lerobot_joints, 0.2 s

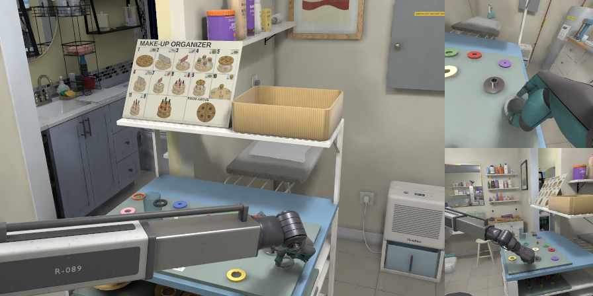R joints 38 80 218 37 -55 -24, 729 -367 48, 13 40 -91, 94 -35 -2, 17, tips 15 20 123, 15 73 123, 7 32 74, -8 28 67, -17 30 58. Torso joints 697. Base. Camera -277 -718 775, 83 44 -35, 46 -89 -4
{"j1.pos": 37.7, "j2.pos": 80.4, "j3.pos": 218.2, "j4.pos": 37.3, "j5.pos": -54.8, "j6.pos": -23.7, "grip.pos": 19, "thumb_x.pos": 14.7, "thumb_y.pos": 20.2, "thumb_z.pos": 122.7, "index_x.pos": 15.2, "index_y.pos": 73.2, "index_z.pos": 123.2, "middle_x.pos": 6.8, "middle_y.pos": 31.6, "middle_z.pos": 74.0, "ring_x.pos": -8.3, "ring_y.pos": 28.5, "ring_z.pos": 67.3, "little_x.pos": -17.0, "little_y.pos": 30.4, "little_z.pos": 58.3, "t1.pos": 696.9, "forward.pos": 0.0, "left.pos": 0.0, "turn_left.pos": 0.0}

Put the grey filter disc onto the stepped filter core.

{"j1.pos": 36.1, "j2.pos": 82.3, "j3.pos": 197.1, "j4.pos": 35.7, "j5.pos": -56.6, "j6.pos": -20.4, "grip.pos": 3, "thumb_x.pos": 18.7, "thumb_y.pos": 37.2, "thumb_z.pos": 118.7, "index_x.pos": 16.3, "index_y.pos": 62.2, "index_z.pos": 122.1, "middle_x.pos": 6.9, "middle_y.pos": 31.9, "middle_z.pos": 71.2, "ring_x.pos": -8.3, "ring_y.pos": 28.5, "ring_z.pos": 63.3, "little_x.pos": -16.7, "little_y.pos": 30.4, "little_z.pos": 57.1, "t1.pos": 697.0, "forward.pos": -0.1, "left.pos": 0.0, "turn_left.pos": 0.0}
